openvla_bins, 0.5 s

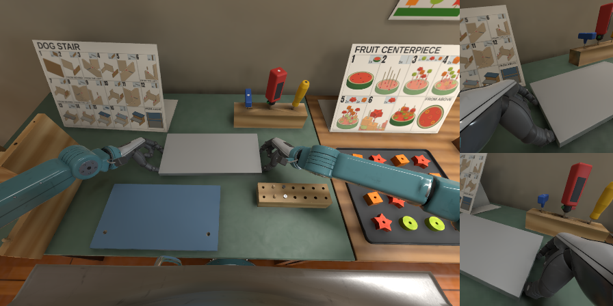R 111 22 645, -53 47 70, 2 -82 57, 35, tips 9 15 124, 12 85 125, 6 44 69. L -246 22 641, 54 47 70, 1 83 -56, 40, tips 16 -9 125, 16 -84 126, 6 -44 74. Base. Camera 1368, 0 -56 -83

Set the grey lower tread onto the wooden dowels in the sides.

129 98 82 128 128 128 97 128 125 129 128 131 128 128 128 128 129 98 82 128 128 128 51 119 118 127 123 138 126 128 128 126 128 128 128
